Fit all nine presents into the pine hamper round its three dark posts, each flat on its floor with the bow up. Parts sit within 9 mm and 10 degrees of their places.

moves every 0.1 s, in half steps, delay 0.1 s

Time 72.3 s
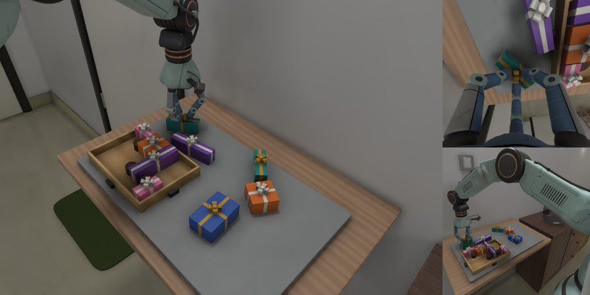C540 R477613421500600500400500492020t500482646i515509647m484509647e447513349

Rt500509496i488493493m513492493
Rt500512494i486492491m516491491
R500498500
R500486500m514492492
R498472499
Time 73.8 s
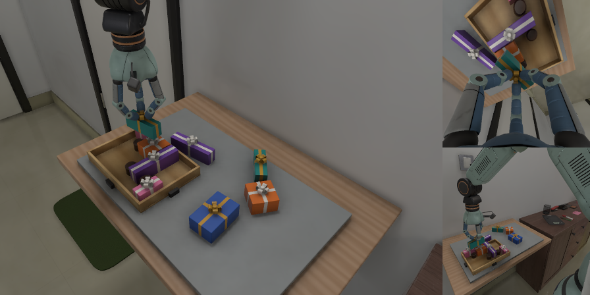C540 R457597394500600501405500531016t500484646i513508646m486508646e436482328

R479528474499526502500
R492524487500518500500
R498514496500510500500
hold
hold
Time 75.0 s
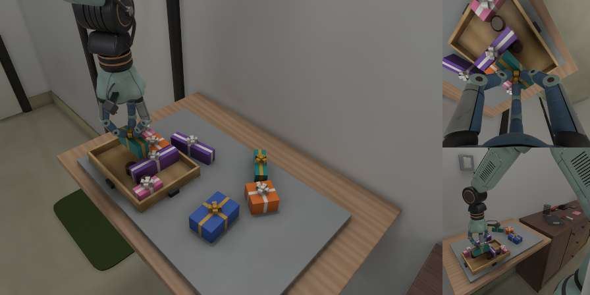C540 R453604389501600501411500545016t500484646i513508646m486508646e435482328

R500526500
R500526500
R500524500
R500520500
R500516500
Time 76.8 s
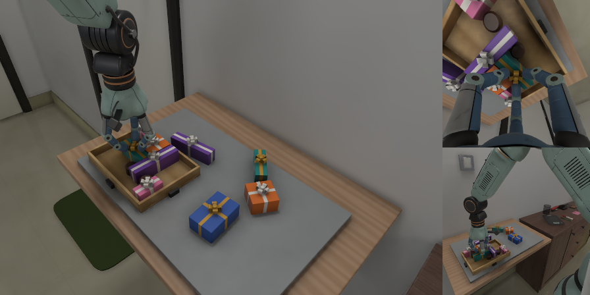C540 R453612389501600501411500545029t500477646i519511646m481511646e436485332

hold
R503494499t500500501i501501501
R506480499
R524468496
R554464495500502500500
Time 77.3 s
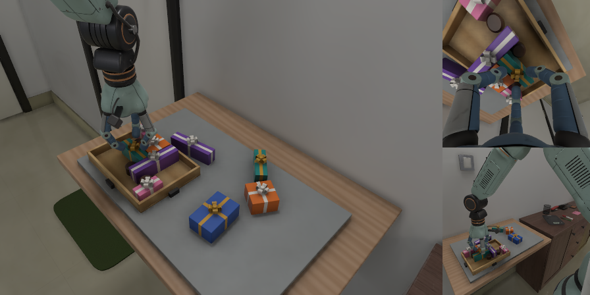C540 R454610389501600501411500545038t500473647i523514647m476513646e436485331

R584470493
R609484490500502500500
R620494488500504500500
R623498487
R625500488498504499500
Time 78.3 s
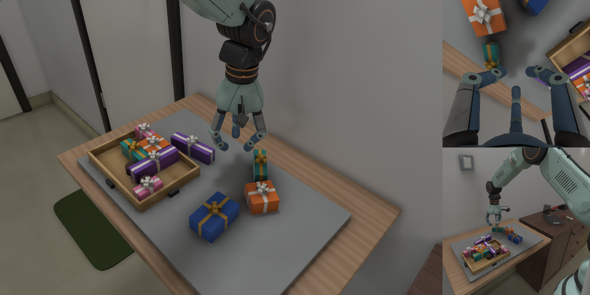C540 R515605383499600500413499550038t500473647i523514647m476513646e464500327

R561520495499504497500
R533522498
R513518499
R504510501
hold
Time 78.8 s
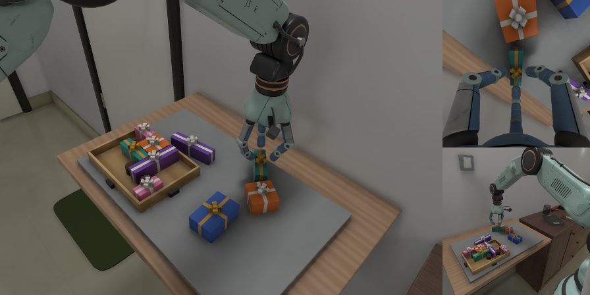C540 R524609382500600500414500551038t500473647i523514647m476513646e469507328

hold
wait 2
R498506499500502500500t500506500i495497500m503498501
R498512499
R500516500t500506500i495497500m504498501
R500514500t500506500i495497500m505497500
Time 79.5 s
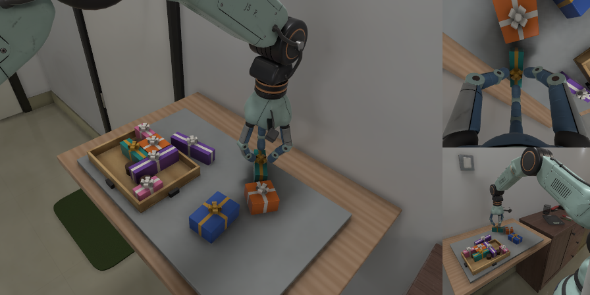C540 R524612382500600500415500552029t500479647i519511647m479512647e469508329

R500510500t500506500i495497500m506497500
R500506500t500506500i495497500m506497500
Rt500501500i495497500m506497500
Rt500504498i495497497m505497497
Rt500511494i487492492m513492492
Rt500517491i480488487m520489487
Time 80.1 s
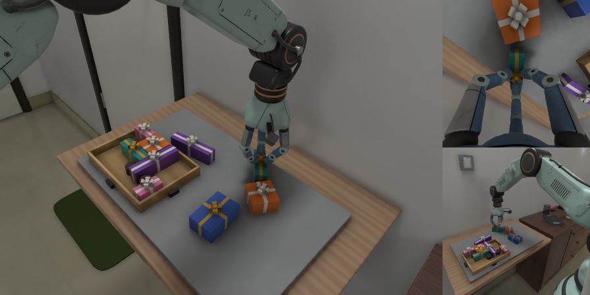C540 R524613382500600500415500552018t500484647i515509647m484509647e470508329

Rt500518491i478487486m522488486
Ri479487486
R500498500m521488487
R500486500t500516491
R500470500
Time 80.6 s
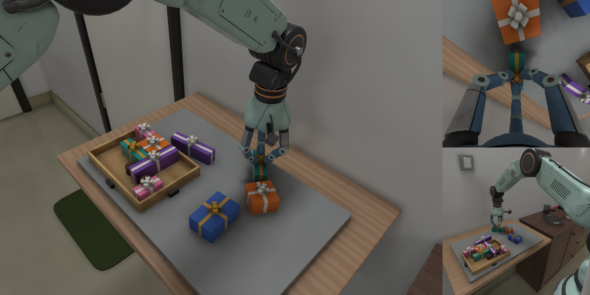C540 R524613382500600500415500552016t500486646i514509647m485508646e469508329

R498446499
R497428501
R487426498500496500500
R474434495500492500500
R449454490500484500500
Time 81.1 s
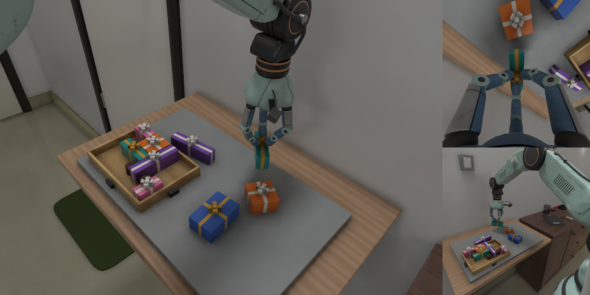C540 R522597382500600500414500550016t500486646i514509647m485508646e464498325

R425476487499476502500
R402490481499470502500
R389498480500468500500
R384498479500464500500
R384498479499462502500
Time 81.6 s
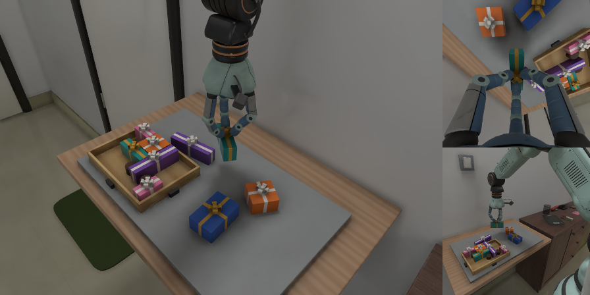C540 R498592377501600500404501527016t500486646i514509647m485508646e450482319

R386500478499462502500
R384500476501462503500
R387498479501464503500
R393500480499466502500
R408504483499468502500
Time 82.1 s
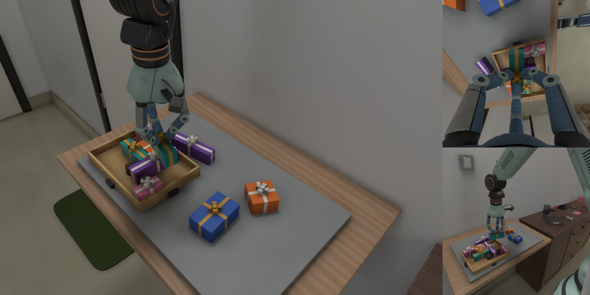C540 R467592371500600501400500492016t500486646i514509647m485508646e436472312

R427512488499472502500
R455530492499482502500
R479542496501490503500
R492540497501494503500
R498528499500498500500
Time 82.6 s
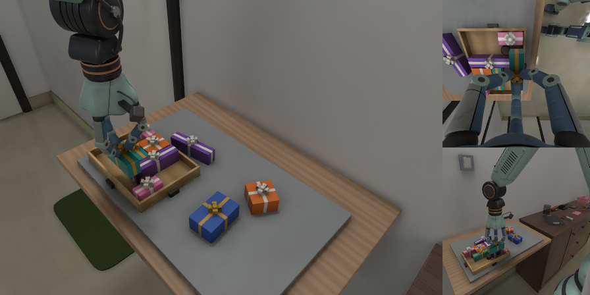C540 R453599368499600500404499473016t500486646i514509647m485508646e434472314

R500514500
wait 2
R500500500
hold
R500500500t500516492i479486485m521489487
hold
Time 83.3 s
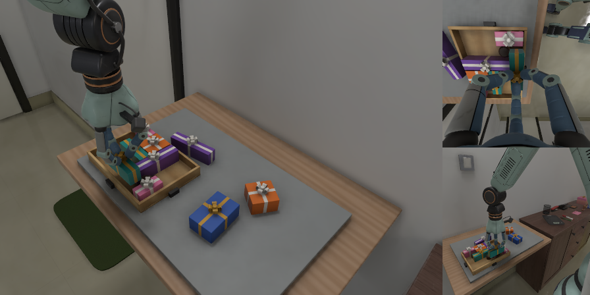C540 R453602368500600500404500473016t500486646i514509647m485508646e434473315

hold
R502502501500502500500
R502504501498504499500
R502508501498504499500
R500514500
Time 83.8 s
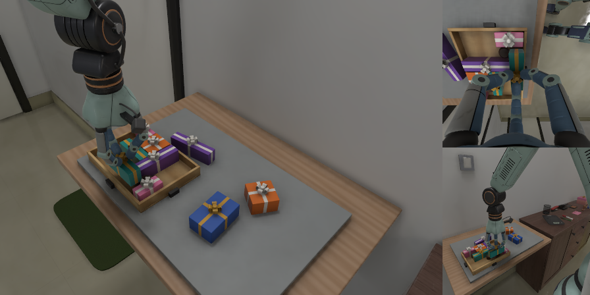C540 R453603368500600499403500475016t500486646i514508646m485508646e434474316

R500520500
R500524500
R500528500
R500526500
R500520500
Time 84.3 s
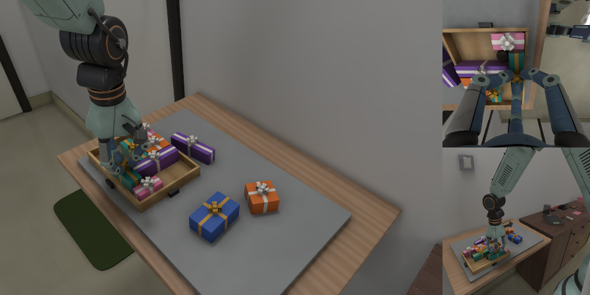C540 R453610368500600499403500475016t500486646i514508646m485508646e436477320

R500514500
R500508500
R500504500
hold
hold
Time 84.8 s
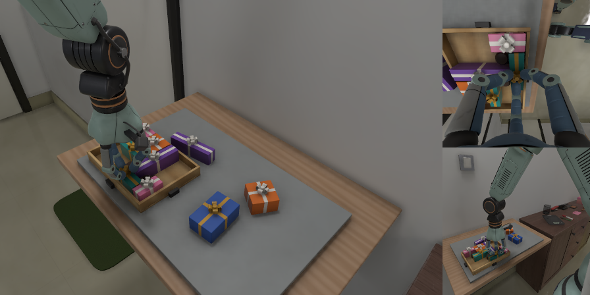C540 R453612368500600499403500475016t500486646i514508646m485508646e437478322

Rt500508496i489493494m511494494
Rt500500501i499500500m501500500
Rt500498500i502501500m498501500
R500502500t500496500i503502500m497502500
Rt500489499i508504499m492505499
Rt500489500i508505500m492505500
Rt500493500i505503500m495503500
hold
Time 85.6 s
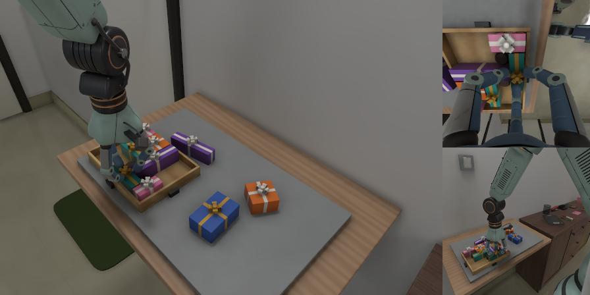C540 R453612368500600499403500475037t500474647i523513646m477514646e437478322

R501494498
R504482498500502500500
R518472490500506500500
R541466481500512500500
R565472471500514500500
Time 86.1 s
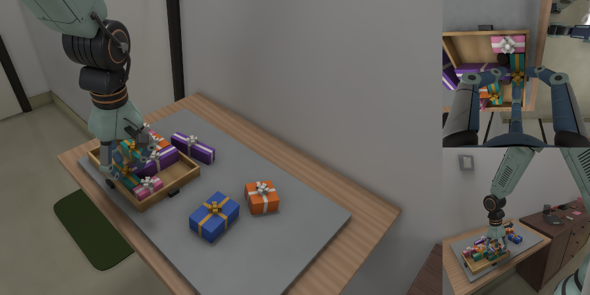C540 R456608367500600499402500478039t500473647i523514646m476514646e437475317

R586482461500516500500
R600492453500518500500
R603498453500518500500
R603500453498518499500
R599502455499520497500
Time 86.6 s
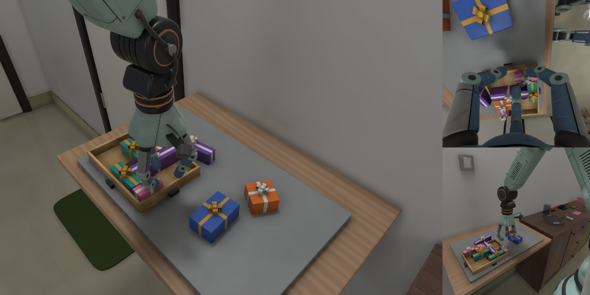C540 R481604356499600500400499494039t500473647i523514646m476514646e447476311

R586506461501520498500
R566514469500516500500
R545520479498514499500
R525522490499514497500
R511516495499510497500
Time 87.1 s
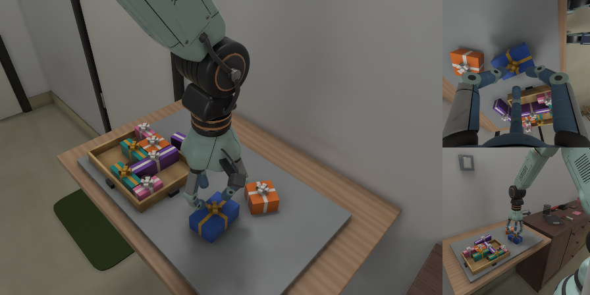C540 R499608347499600500401499510039t500473647i523514646m476514646e455481310

R502508497
R500502500500500500500
hold
hold
hold
R500506500t500505500i496497500m504497500
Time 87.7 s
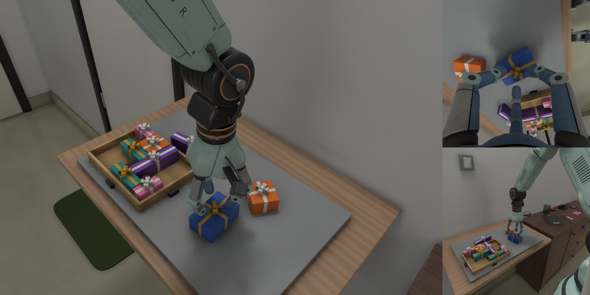C540 R500609347500600500401500513039t500473647i523514646m476514646e456481310

R500514500
R499518502t500505500i496497500
R499516502t500505500i496498500m504498500
R500512500t500505500i496498500m504498500
Rt500505500i496498500m504498500
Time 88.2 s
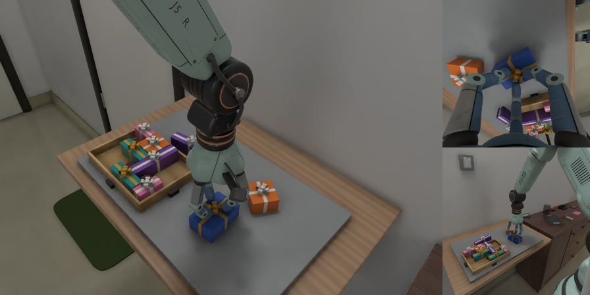C540 R500613347500600500401500513024t500481647i518510647m482510647e458483312

R500502500t500505500i496498500m504498500
Rt500499500i500499500m504498500
Rt500499500m504497500
Rt500505498i494496497m505497498
Rt500513495i486492493m511494494
Rt500515493i483491491m514492491
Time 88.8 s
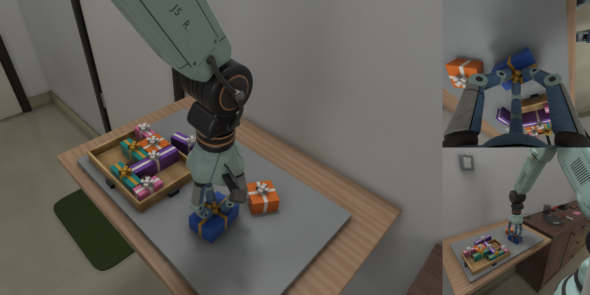C540 R500613347500600500401500513019t500483647i516509647m486508647e458483312

R500498500t500513494
R500488500
R500474500
R497452505
R490434512
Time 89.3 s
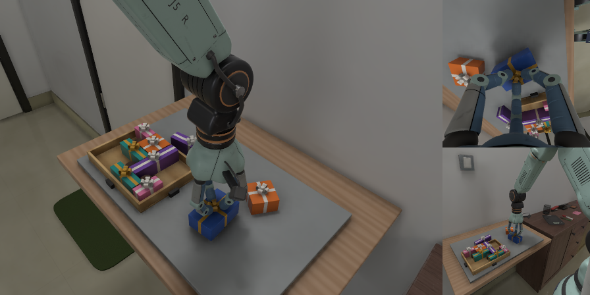C540 R500610347500600500401500513017t500484646i515509646m486508646e455480310

R476434530500502500500t500514493i483489490m515490490
R462446547500504500500t500516492i481488488m517489489
R447462566499506502500t500517491i479487486m519488487
R437480578499508502500i479487487
R434496583502508501500
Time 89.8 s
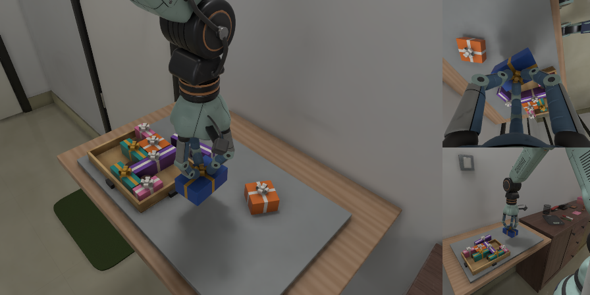C540 R490595359500600500401500516016t500485646i515509646m487508646e446476311

R438506576502508501500
R451518561502508501500
R465528542500508500500
R481528526500506500500
R493522510502504501500
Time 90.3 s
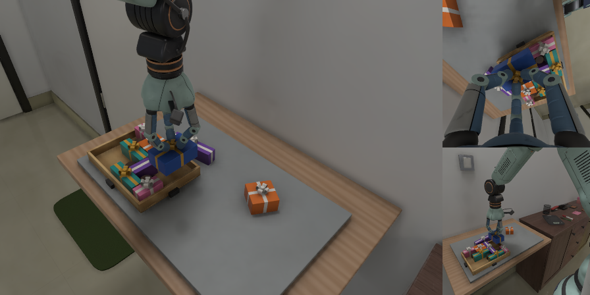C540 R476600376500600499403500524016t500485646i515509646m487508646e444480320

R499512502
hold
hold
hold
hold
R498502499498500499500
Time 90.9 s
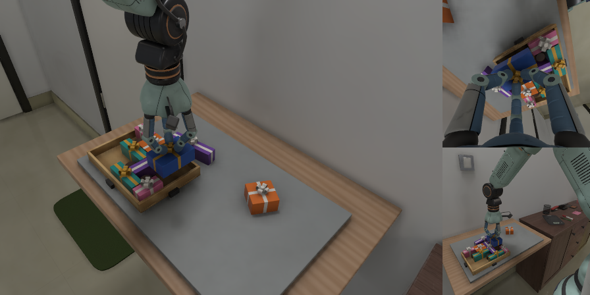C540 R476602376500600500403500525016t500484646i515509646m487508646e444480321

R498504499497500498500
R498508499
R500514500498500499500
R500520500
R500524500
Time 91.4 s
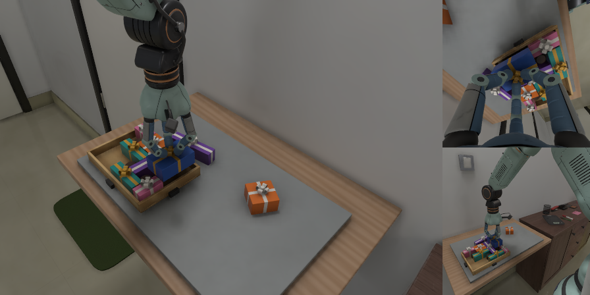C540 R476605376501600498403501525016t500484646i515509646m487508646e445482323

R500526500
R500524500
R500520500
R500516500
R500510500
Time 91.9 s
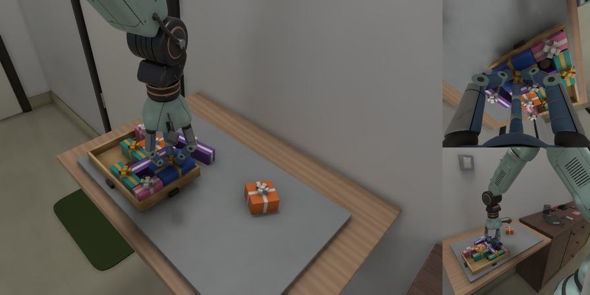C540 R476612376501600498403501525016t500484646i515509646m487508646e447485326

R500506500m518487488
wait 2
Rt500515493i483489490m516489490
Rt500506497i492495496m507495496
Rt500499500i501500500m499500500
Rt500497500i502501500m498501500
Rt500496500i504502500m496502500
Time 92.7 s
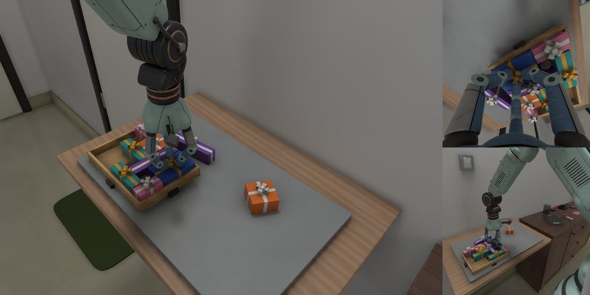C540 R476612376501600498403501525019t500483647i516509646m485508646e447485326

Rt500490500i508505500m492505500
Rm492505500
Rt500495500i504503500m495503500
Ri501501500
R503490499500502500500
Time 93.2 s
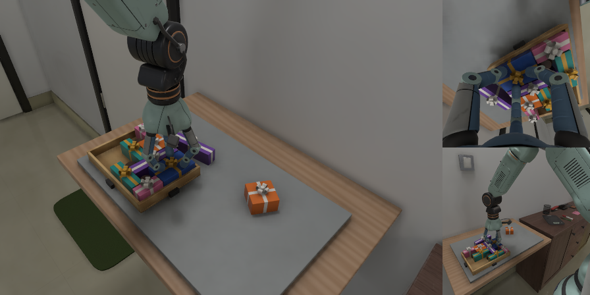C540 R476612376501600498403501525038t500473647i523514646m477513646e447486326

R507480497500504500500
R524470492500508500500
R547466483500514500500
R574472474502518501500
R593484468502520501500
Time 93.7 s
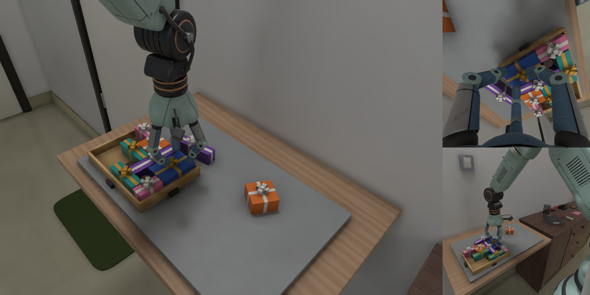C540 R483606374501600499405501533038t500473647i523514646m477513646e449483321

R605494464500522500500
R606498462500524500500
R602500464500524500500
R596504467501522498500
R581510472501522498500
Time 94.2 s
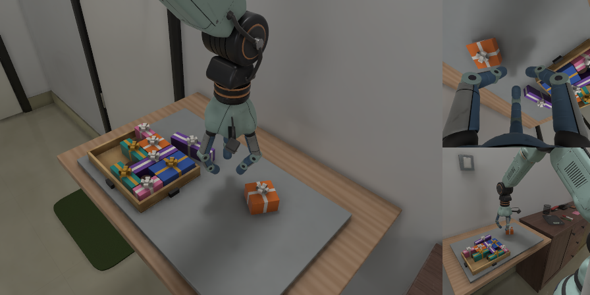C540 R511604364499600499415500552038t500473647i523514646m477513646e462490317

R563518477501520498500
R540520486500518500500
R519520493500514500500
R506514499501510498500
hold
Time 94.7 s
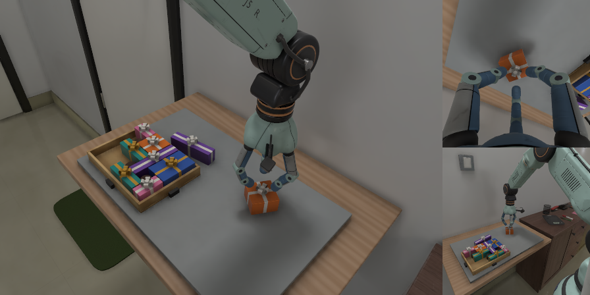C540 R523609360499600500423499564038t500473647i523514646m477513646e468495317

R500500500
hold
hold
R500508500t500504500i498498500m502499500
R500514500497498501500t500505500i496497500m503498500
R501518498t500505500
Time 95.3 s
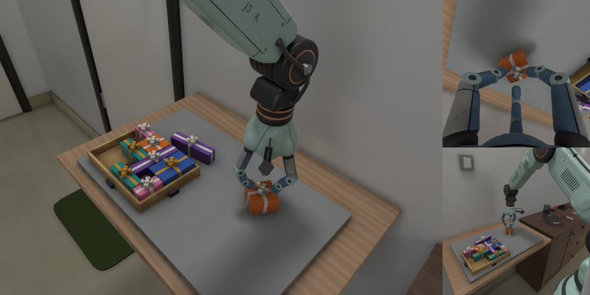C540 R523610360500600500425500566035t500475647i522513646m478513646e468496318

R500516500t500505500i496498500m503498500
R500510500t500505500i496498500m503498500
R498506499t500505500i496498500m503498500
Rt500505500i496498500m503498500
Rt500505500i496497500m504498500
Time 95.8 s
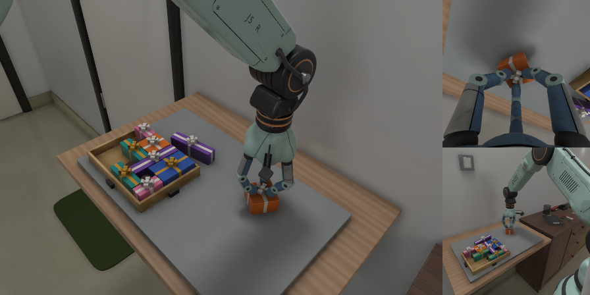C540 R523613360500600499424500565022t500483647i516510647m482510646e469497318

Rt500499500i500499500
Rt500502499i499499499m501500500
Rt500508496i491494495m508496496
Rt500515493i483490491m515492492
R500498500t500513494
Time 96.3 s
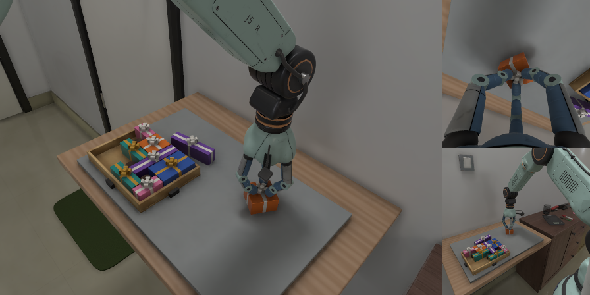C540 R523613360500600499424500565018t500485646i515509646m484509646e469497318

R500486500m514491492
R500470500
R499446502
R493426503t500512494i485491491m515491491
R477426506500496500500t500514493i483490490m517490490
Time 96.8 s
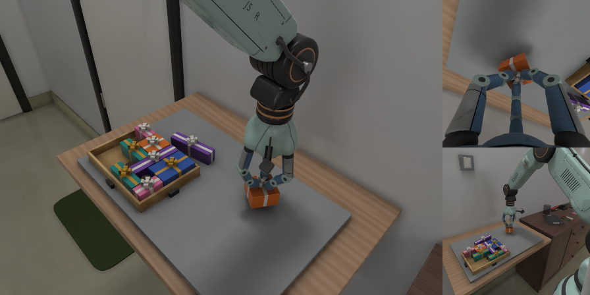C540 R523605360500600499424500565016t500486646i514509646m484509646e466492316

R456440512500492500500t500516492i481489488m519489488
R430464523500488500500t500516491i480488487m520488488
R406484530500484500500
R390494533499480502500
R387498534499480502500
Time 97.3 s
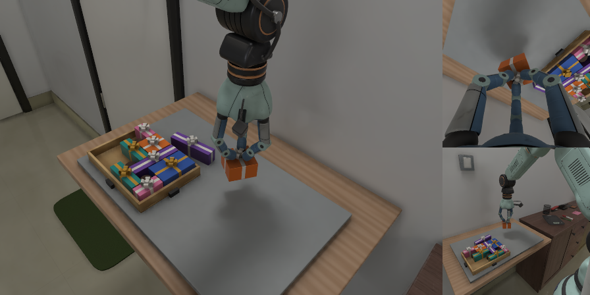C540 R505594365501600499418501557016t500487646i514509646m485509646e453481315

R386500535502478501500
R384500534502476501500
R384498534499474502500
R386498535499476502500
R386500535501476503500
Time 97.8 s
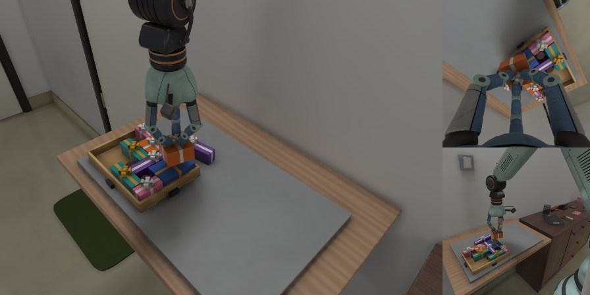C540 R474594374501600499407501537016t500487646i514509646m485509646e439476316

R389500535501478503500
R395502532499480502500
R413508527500482500500
R437522519502484501500
R463534512501490503500
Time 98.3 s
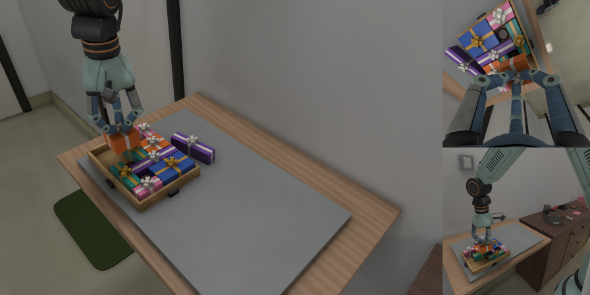C540 R446595383501600499402501519016t500487646i514509646m485509646e430475321

R484534506
R494528501
R500516500
hold
hold
